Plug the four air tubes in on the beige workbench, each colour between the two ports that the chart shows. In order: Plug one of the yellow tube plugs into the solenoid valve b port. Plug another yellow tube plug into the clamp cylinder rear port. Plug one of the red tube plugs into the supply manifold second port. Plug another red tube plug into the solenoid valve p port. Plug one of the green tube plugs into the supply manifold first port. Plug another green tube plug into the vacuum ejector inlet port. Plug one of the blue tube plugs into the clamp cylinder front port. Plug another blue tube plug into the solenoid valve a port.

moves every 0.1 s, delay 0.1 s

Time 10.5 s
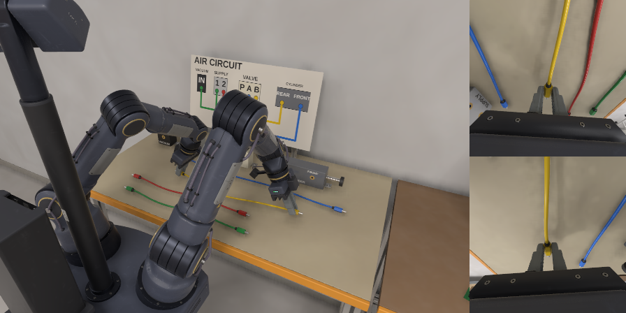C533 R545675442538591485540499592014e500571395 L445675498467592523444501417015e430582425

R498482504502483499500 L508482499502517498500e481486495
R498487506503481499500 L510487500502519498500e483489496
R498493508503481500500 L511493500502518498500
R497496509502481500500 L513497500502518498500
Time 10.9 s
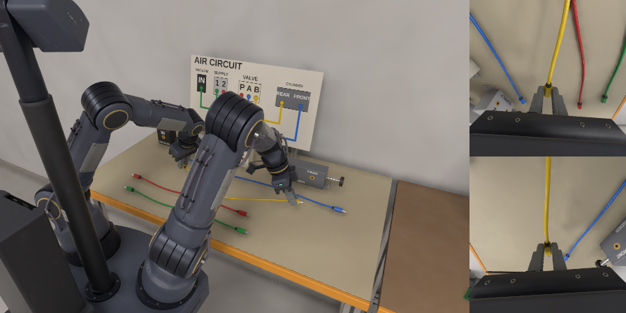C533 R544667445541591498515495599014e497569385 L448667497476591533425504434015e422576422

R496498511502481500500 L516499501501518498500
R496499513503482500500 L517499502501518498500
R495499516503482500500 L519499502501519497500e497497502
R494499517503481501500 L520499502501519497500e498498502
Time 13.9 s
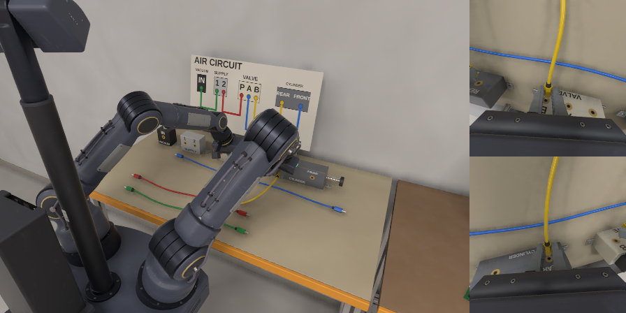C533 R538675491502590544413480546014e517584399 L500674512535590527413520545015e436589440

R501499504 L502499505e506506501
R502499504 L501499504e506506501
R501499504 L501500504e506507500
R501499505 L501499504e505507501
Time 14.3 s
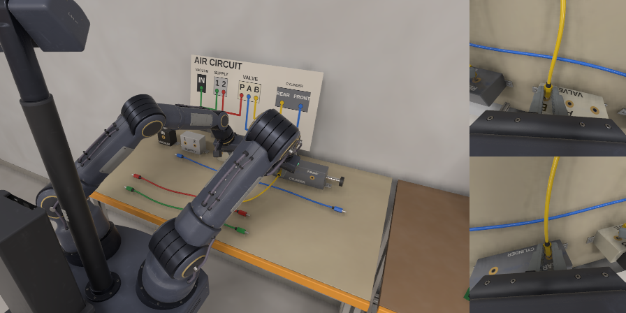C533 R539675493502590544413480546014e518584401 L501675514535590527413520545015e437591440

R502499505 L501499506e505507501
R503499506 L502498508e505507501
R503499506 L501498508
R503499506 L501498507
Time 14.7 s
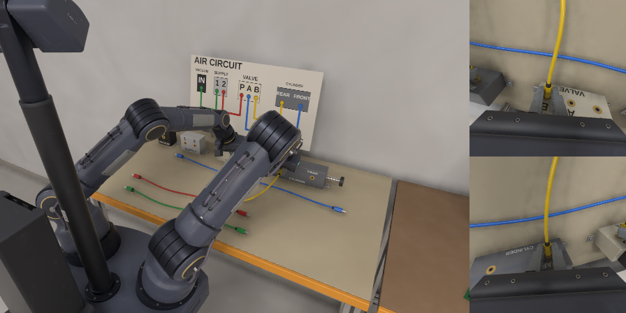C533 R540675495501590544413479545014e518586402 L503675515534590526413520545015e440594440

R503499507 L502498508
R504499508 L502498510
R505499510 L503498511
R505499510 L503498512
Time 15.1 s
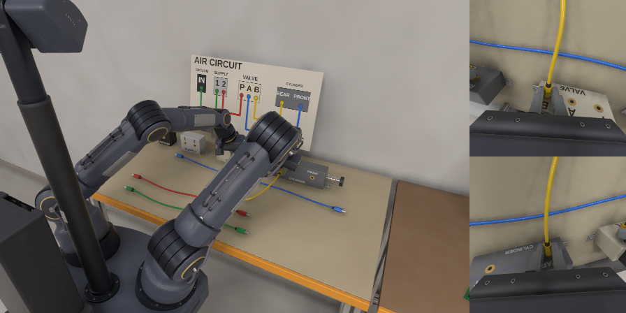C533 R540675495501590543413479545014e519587404 L503675516534591525413520545015e440595442

R504499508 L502498509
hold
hold
R502499505 L500498506
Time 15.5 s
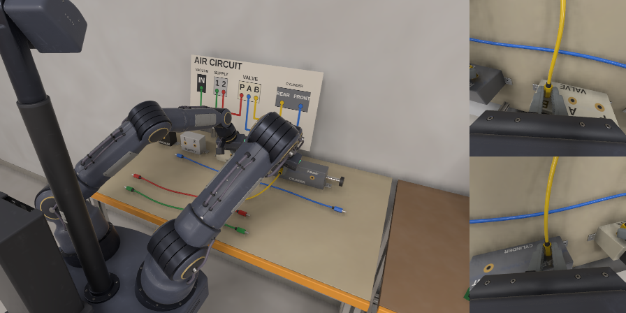C533 R540675496501590543413479545014e519587404 L503675517534591525413520545015e441596442

R501499502 L499498503
R499499500 L498498501
R499499498 L497498499
R498499498 L496498499
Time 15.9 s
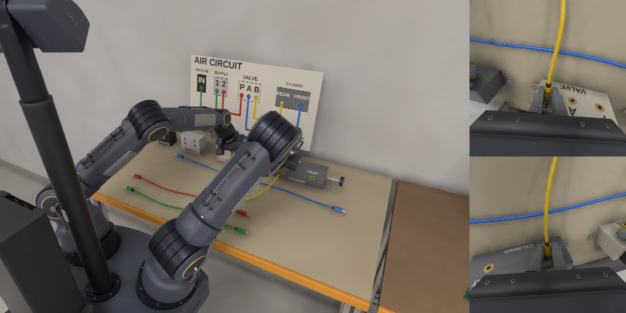C533 R540675496502590544413479545014e519587403 L503675517535590526413520545015e440595441

hold
hold
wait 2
R499498499500500500514 L497498500500499500514
hold
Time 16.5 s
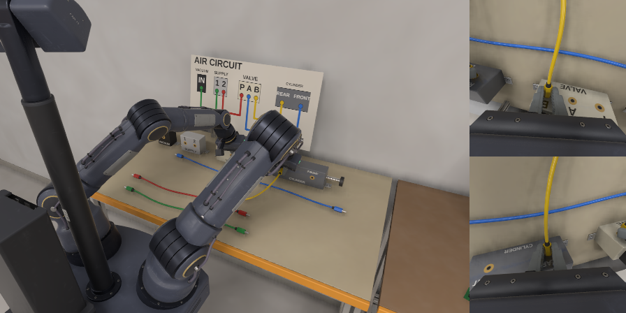C533 R540675496502590544413479545014e518586403 L503675517535590527413520546015e440594440

R499498500 L497498501
hold
hold
hold
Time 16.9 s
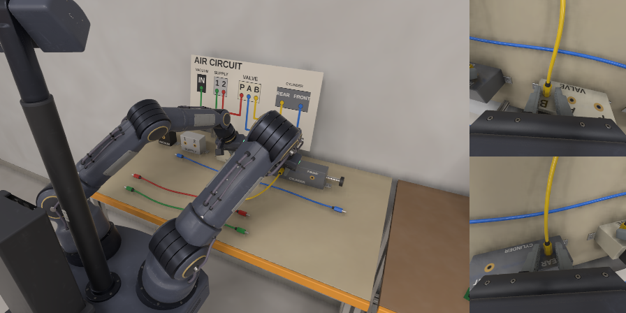C533 R540674496502590544413479545028e518586403 L503674517535590527413520545029e440594441

R499500499
hold
L499499499
hold
hold
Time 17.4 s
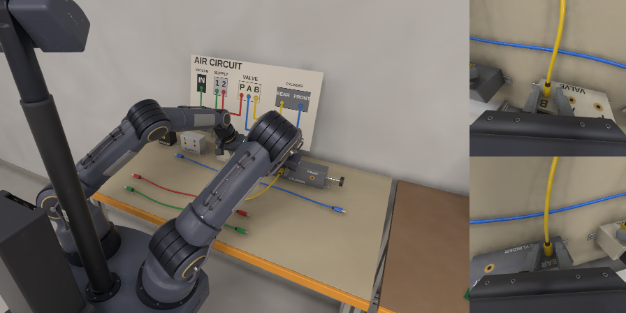C533 R541675496502590544413479545028e518586403 L503674517535590527413520545029e440594441

R499492497500501499500 L496493498
R498485493500502499500 L492486496500498500500
R496480488499504500500 L486481493500495501500
R494479485499507500500 L481479491500493501500
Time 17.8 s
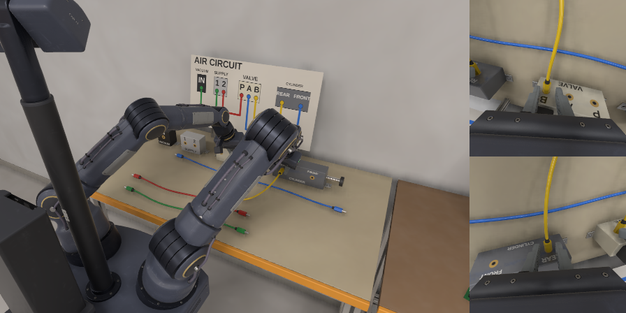C533 R540671494503590544414480547028e517584401 L501671516534590528412520543029e439593439

R490482483499511499500 L474481490500489501500
R486487483498514499500 L467486490499486502500
R483493484497516500500 L463491490499484503500
R482498484497517500500 L461494491499483503500
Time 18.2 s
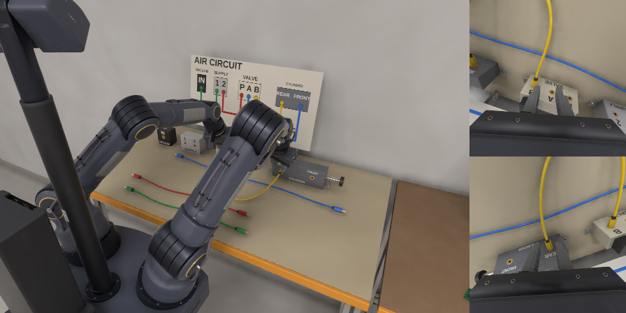C533 R536664487512591541424482562028e509577396 L489664512526591532405518527029e435587430

R481500483497518499500 L460496491499482502500
R480500483497518499500 L459497490499482502500
R480500483498518499500 L459497490499482503500
R480500483498518499500 L459496490499482503500
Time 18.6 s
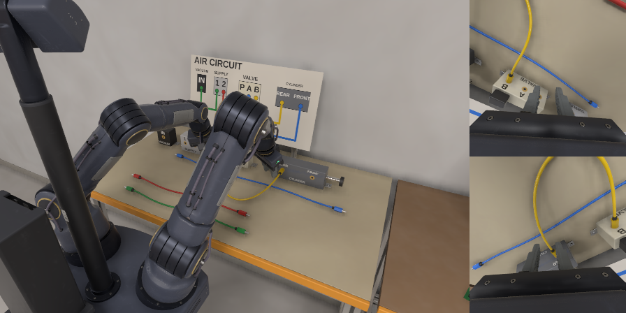C533 R528665480522592532443485581028e501572394 L472662508514592537401515500029e433585419

R480500483497518499500 L459496490499482503500
R480500483497518499500 L458497489499481503500
R480499482497519500500 L458497489499481503500
R479499481497519500500 L458496489499482503500
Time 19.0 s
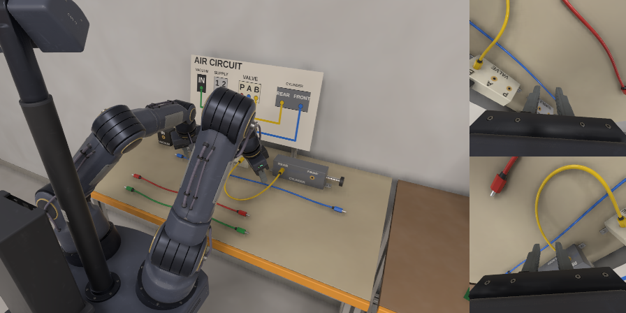C533 R520665472531593522466489594028e495569394 L455661503500593537404511473029e432585410

R479500482498518499500 L459496489499482503500
R479500482498518499500 L459496489499482503500
R479500482497518499500 L460496489499482503500
R479500482497519499500 L459496488499481503500
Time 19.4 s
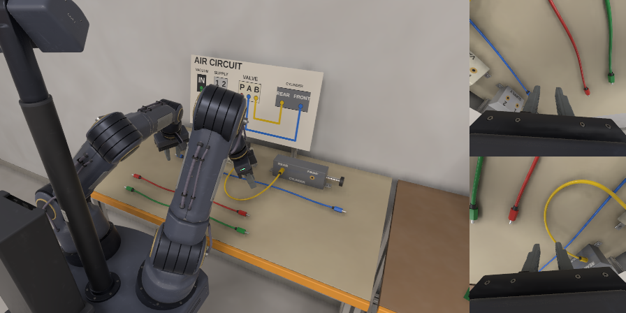C533 R511665464536593510493492599028e490567393 L437659499487593534415507449029e431587404

R479500482497519500500e496500505 L459497488499481503500
R479500482497518500500 L459497488499482503500
R480502482497518499500 L461496488499482503500
R482504484497517499500 L465496489499482503500
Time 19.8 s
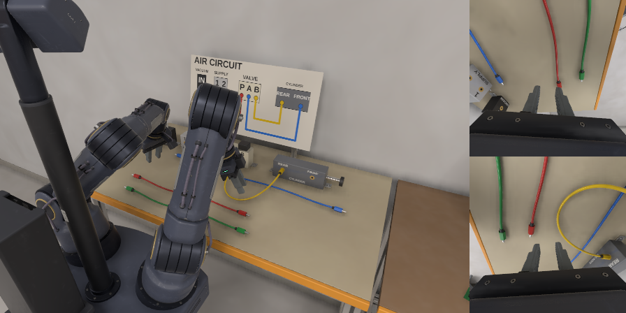C533 R502666456538592494524497597028e487567396 L418658493474593527434503425029e432590400

R487508485498516500500 L471497491499484502500
R493511488498514500500 L479498493499486502500
R498512491498510500500 L488499496499490502500
R501511495499507500500 L494499498499493501500e501499505
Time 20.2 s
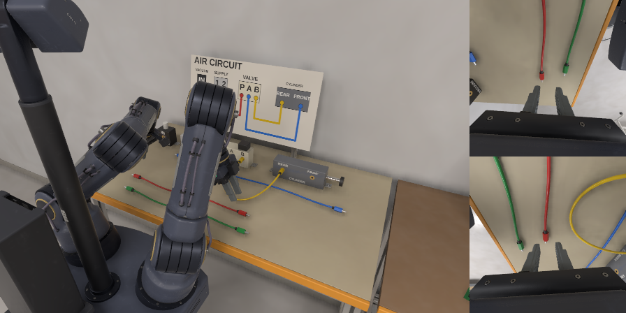C533 R498670451535592483543500590028e486567400 L409657490466592519451500413029e435592401

R501506497 Le498496503
L499499499500499500500
R499499499
hold
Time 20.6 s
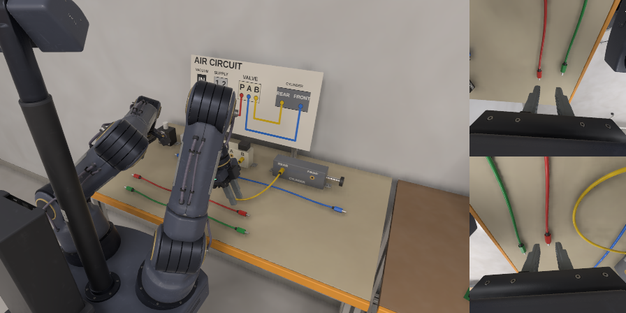C533 R499672450535592482546500589028e486568401 L409657490465592518454500411029e435591402

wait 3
L497497500
L494492502501500501500e495495500
L491486504502501501500e491491500
L487480505503501501500e487488499
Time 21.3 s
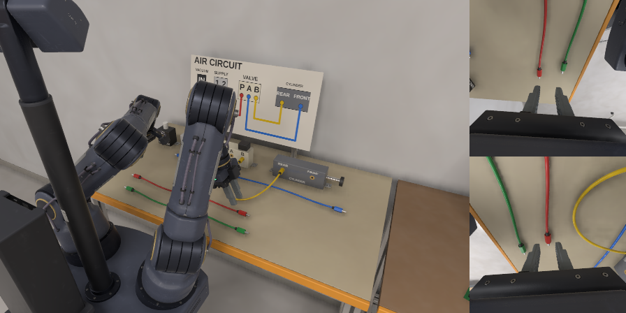C533 R499672450535592482546500589028e486568401 L408655491465592518454500411029e434590402

L482476507504501501500e483484499
L478472508504501501500e479482500
L474469508504500502500e476480501
L469468509505499502500e471479501
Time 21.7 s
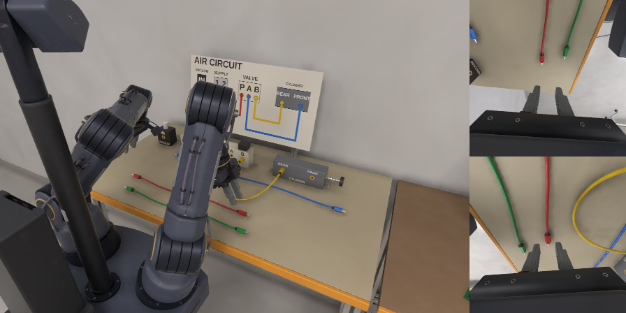C533 R499672450535592482546500589028e486568401 L400644494464590524453504412029e423581402

L466470508505499501500e467478501
L463472506503498501500e462478502
L463477505502497500500e457478504
L466485504502497498500e453479505
